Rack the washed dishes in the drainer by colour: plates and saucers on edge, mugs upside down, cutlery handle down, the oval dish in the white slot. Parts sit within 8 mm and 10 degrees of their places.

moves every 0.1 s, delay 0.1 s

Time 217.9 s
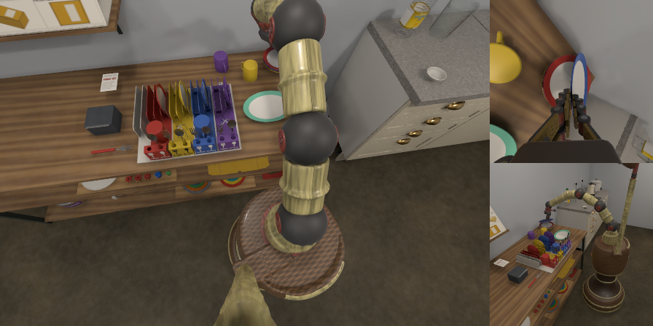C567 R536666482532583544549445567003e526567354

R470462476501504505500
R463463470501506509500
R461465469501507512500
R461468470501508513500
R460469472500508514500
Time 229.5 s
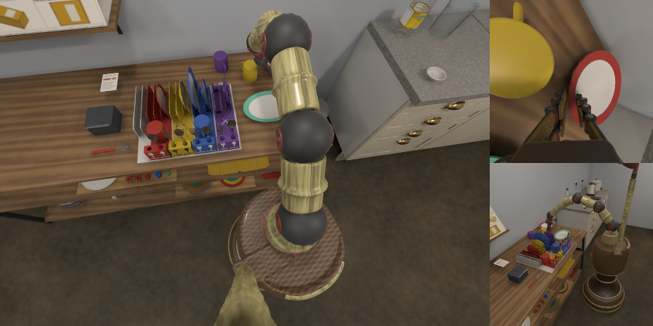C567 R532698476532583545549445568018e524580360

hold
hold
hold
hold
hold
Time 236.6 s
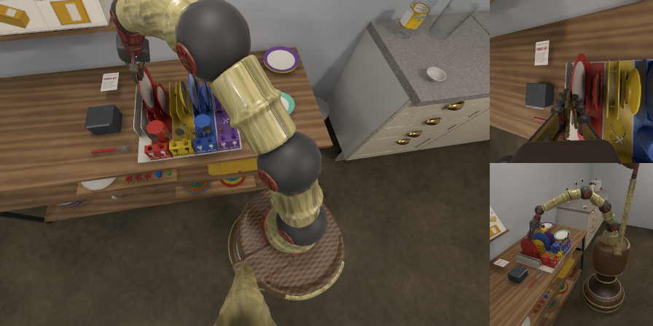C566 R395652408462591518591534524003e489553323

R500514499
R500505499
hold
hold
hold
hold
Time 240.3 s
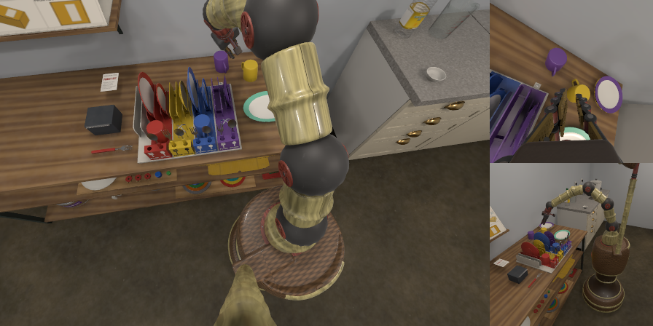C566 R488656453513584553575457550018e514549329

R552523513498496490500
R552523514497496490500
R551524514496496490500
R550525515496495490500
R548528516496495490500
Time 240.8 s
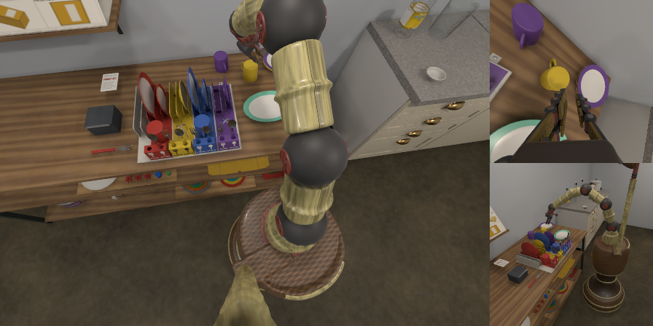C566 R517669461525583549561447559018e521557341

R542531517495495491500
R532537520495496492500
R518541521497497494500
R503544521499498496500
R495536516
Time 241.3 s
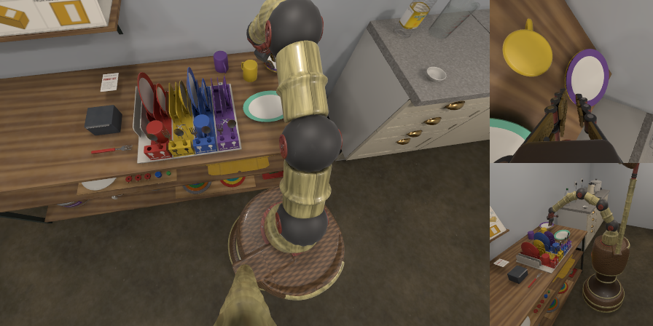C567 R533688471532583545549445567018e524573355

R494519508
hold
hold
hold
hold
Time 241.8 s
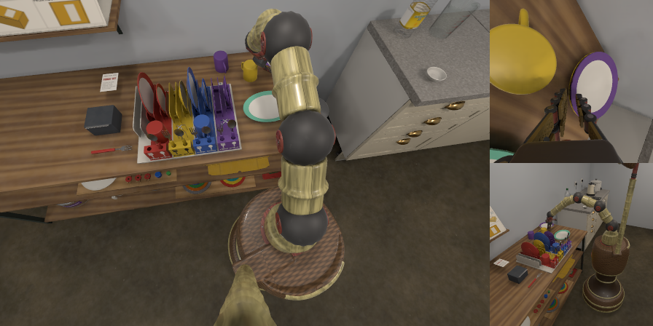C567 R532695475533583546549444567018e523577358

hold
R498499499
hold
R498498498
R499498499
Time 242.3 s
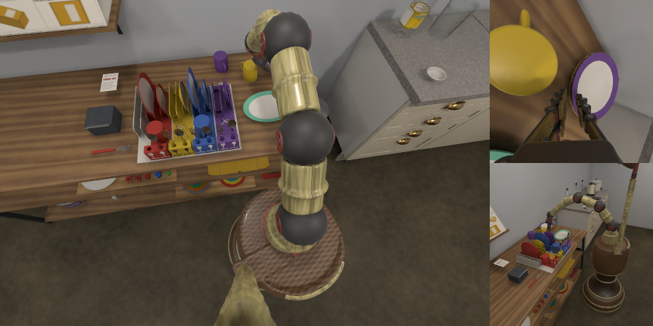C567 R531696475533583545549444567018e523578358

hold
hold
R502502501
R504509504
R506512505
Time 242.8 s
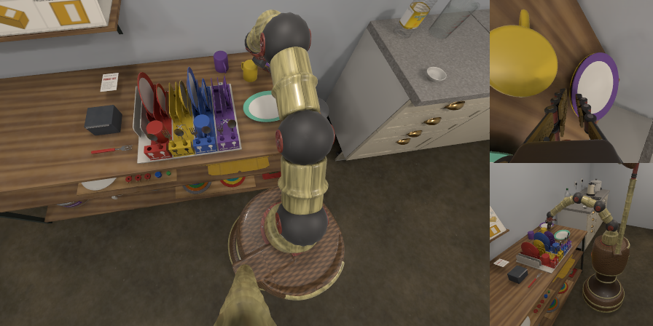C567 R531697476533583546549444567018e523578359

R505510504
R501504500500500501500
R497501494
R494500491
R493499491
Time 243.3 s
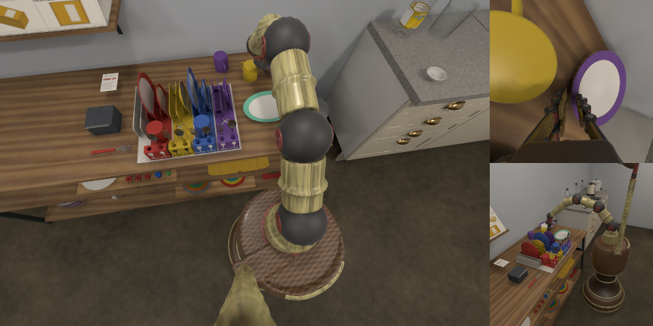C567 R532701476532583545549445567018e523582361

R496496494
R500492498
R503493502
R504498505
R504503503
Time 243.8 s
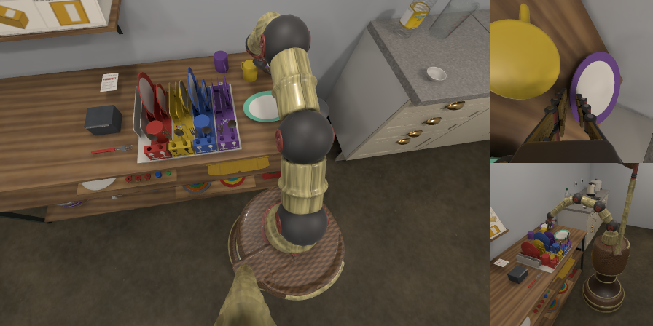C567 R532699476532583545549445567018e523580360

Re498504510
hold
hold
hold
hold
hold
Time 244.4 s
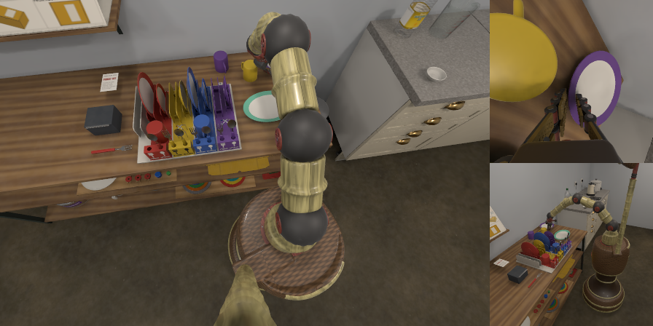C567 R532700476532583545549445567018e524580361

R500497498
R500496498
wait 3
R500498499500500499482
hold
hold
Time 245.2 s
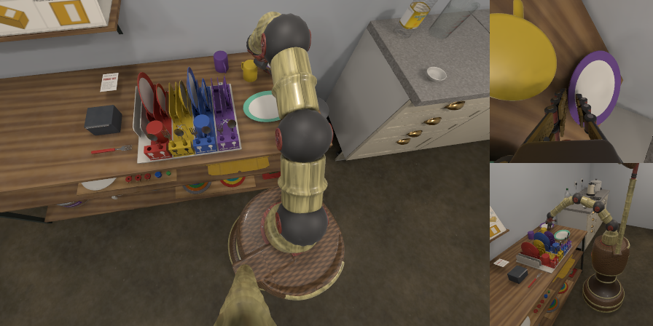C567 R533700476533583545549444567018e523580361

hold
hold
hold
hold
hold
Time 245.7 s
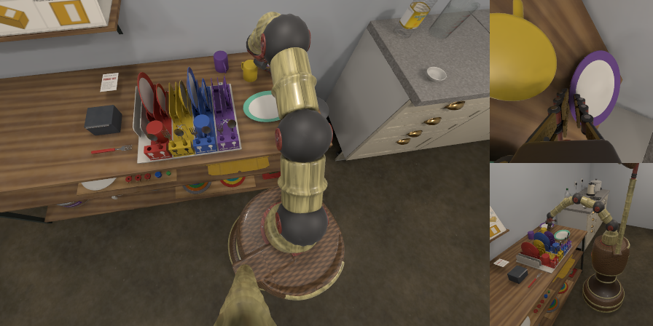C567 R533700476533583545549444567010e523580361

hold
hold
R499496499
R500487499
R501476501
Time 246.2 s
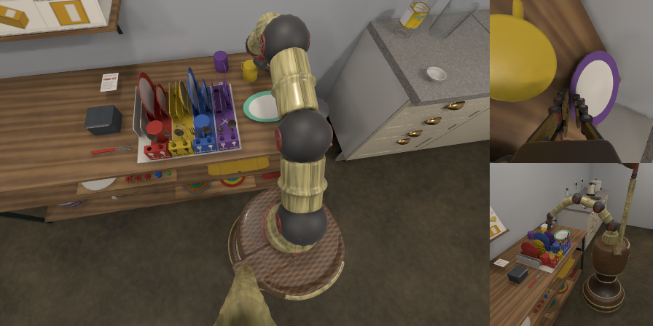C567 R532699477534582546549443566009e523579360

R504466503
R506461506
R507458508
R507458509
R507457509500500500500
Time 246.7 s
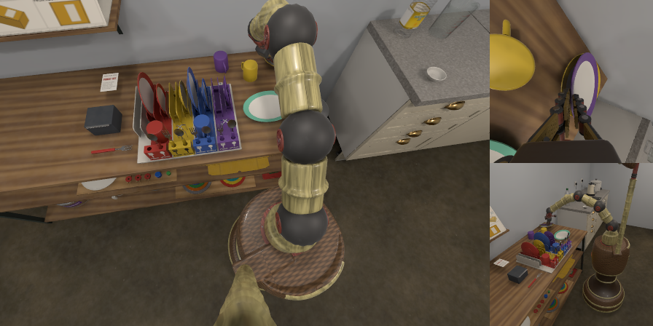C567 R535681480533583546548444567004e525572357

R503457505500500501500
R490457493500503504500
R476457481500506507500
R466458472500509510500
R463459469499511512500
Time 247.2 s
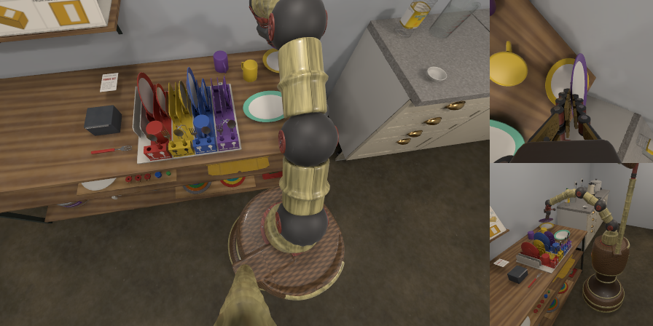C567 R532664478530585543554448566003e525564351

R462460468499511513500
R462460469499511514500
R462461468498511514500
R462461468498511514500
R462462468498510515500
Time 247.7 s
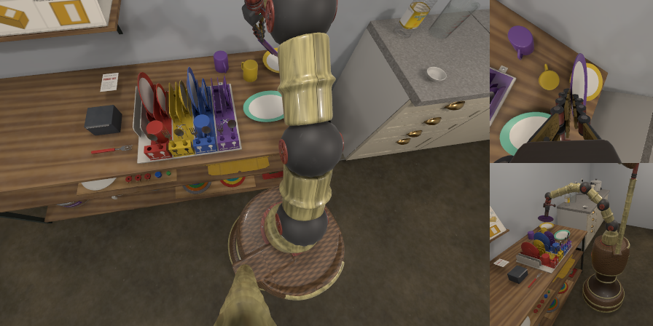C567 R512643462516592535578466553003e522549336

R462461468498510516500
R463461468497510516500
R462462467496510516500
R462463467495509517500
R462463467495508517500
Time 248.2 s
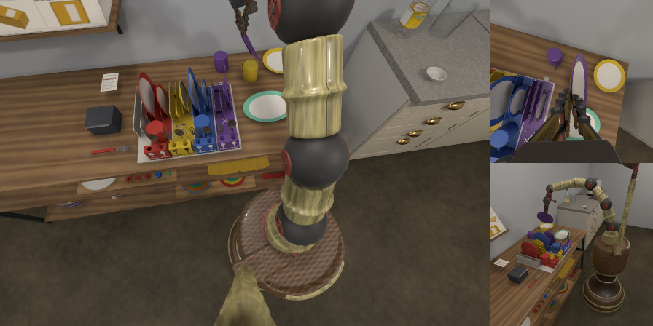C567 R493624446495596529592493539003e523540324

R462464466495508518500
R461470463494508518500
R461483460493507518500
R465502461493506516500
R477527468495503510500
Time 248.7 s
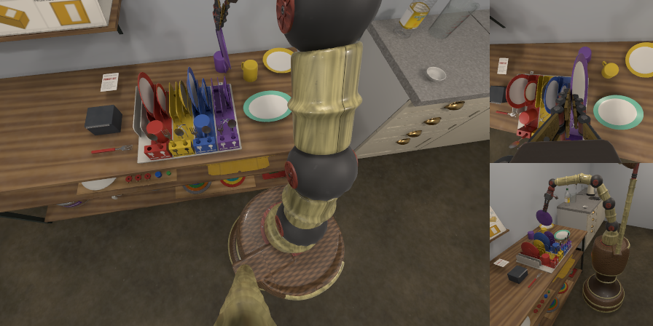C566 R473612428469593521593525526003e524534312

R489545477
R497552485
R500543491
R502523495
hold
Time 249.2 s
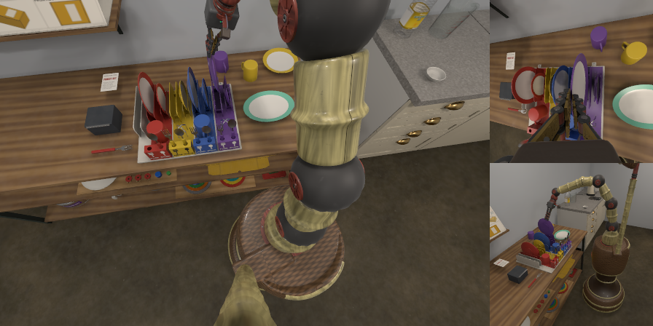C566 R468633419464592519592531524003e524535311

hold
hold
hold
hold
R501499499
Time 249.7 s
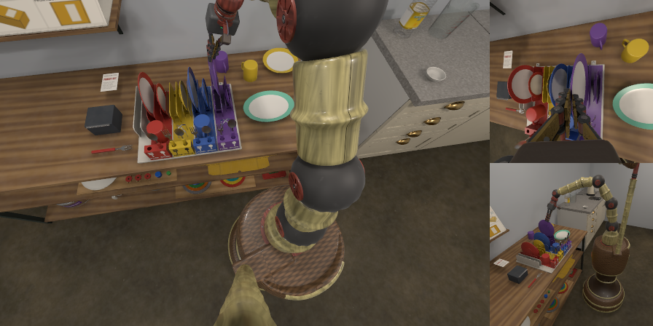C566 R468633419465592519592531524003e524535312

R502499499
hold
hold
hold
R499505500500500502500
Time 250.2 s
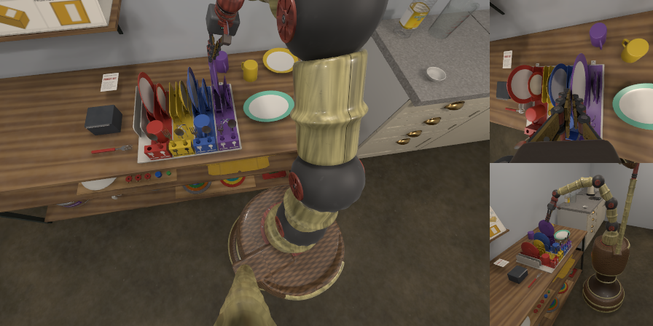C566 R469634419465592519592531524003e524535312

R497513501500500504500
R500521501
R503522501e497504513
R505522499
R505522499
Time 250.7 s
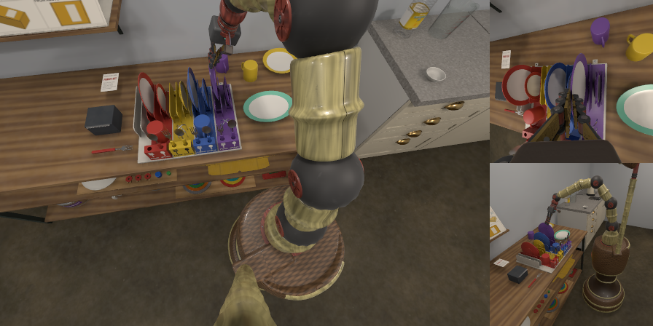C566 R469645420461590518591534524003e523538316

R504523499
R502524499
R500520499
R499514499
R500505499
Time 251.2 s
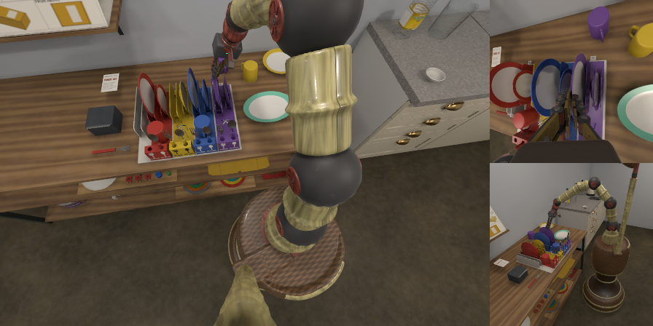C566 R469656420462590518591534524003e522541320

hold
R501497499
hold
R500498499500500500512
hold
R501498499
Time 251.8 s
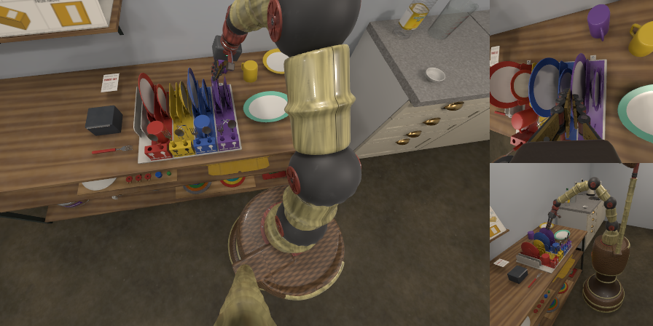C566 R469657420462591518591534524003e522541320

hold
hold
hold
hold
hold
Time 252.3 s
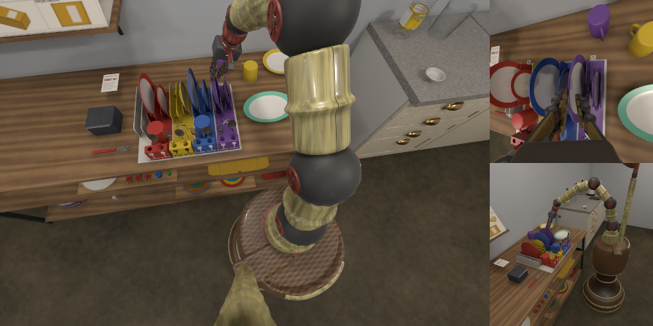C566 R469657420462591518591534524018e522541320

R502497499
R506487497
R512479497502499498500
R526487506504495494500
R539506516506491489500
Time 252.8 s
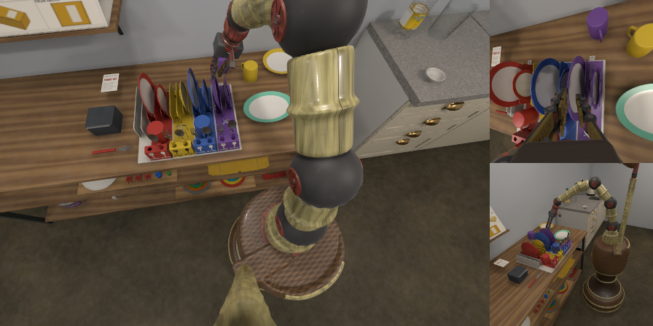C566 R472652419463591520591532525018e524539317

R546520524507490486500
R546525526508489485500
R545525525508489485500
R545525524507490485500
R545525525507490485500
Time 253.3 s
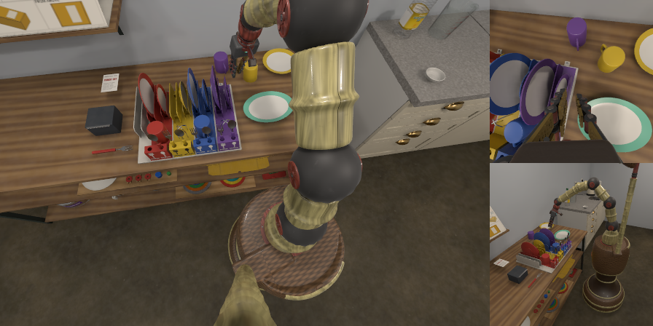C566 R492662430479595525590509543018e526543324

R544525526507490484500
R544524527507491484500
R544523527506491484500
R544522529505492483500
R542521531505492483500
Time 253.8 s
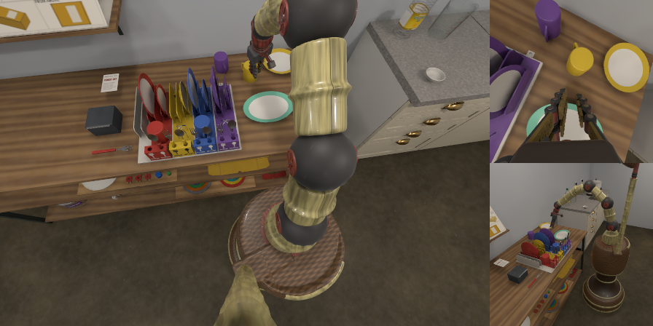C566 R514674444498594533580481557018e528550335

R540520534505492483500
R536520536505493483500
R524523540505493482500
R510528541504493482500
R498532539503494484500
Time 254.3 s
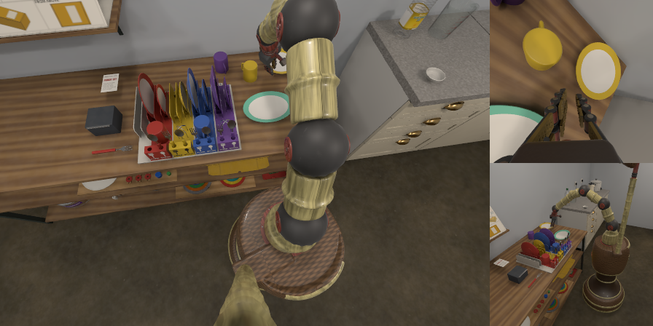C566 R533686462520589540562456565018e528564349

R493531533503496487500
R494519519503498493500
R496506506
hold
hold
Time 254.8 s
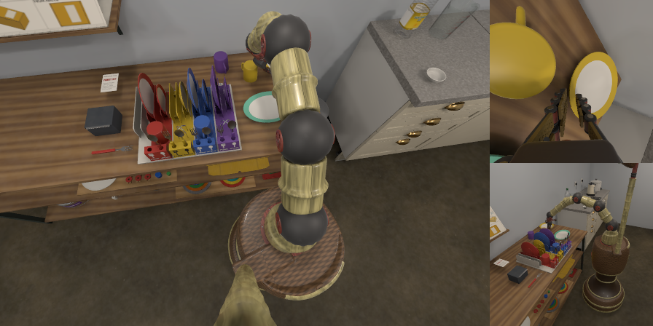C567 R532698475533583545550444567018e523579358

hold
R499499500
R499498500
R498497499
hold
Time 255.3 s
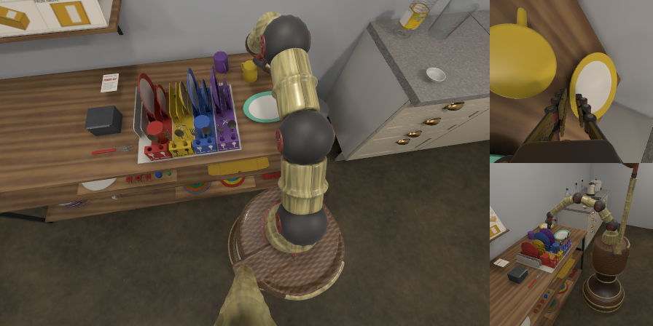C567 R531698476532583545550444567018e523580359

hold
hold
R503503501500499499500
R505508503
R506510504
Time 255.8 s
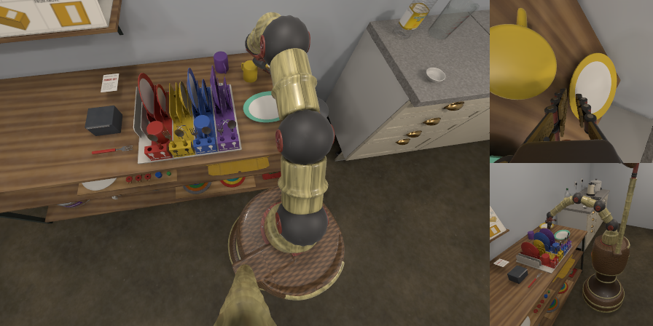C567 R532700477533583545549444567018e523581360

R505508504
R504505503
R503504502
R501501501
R500499500
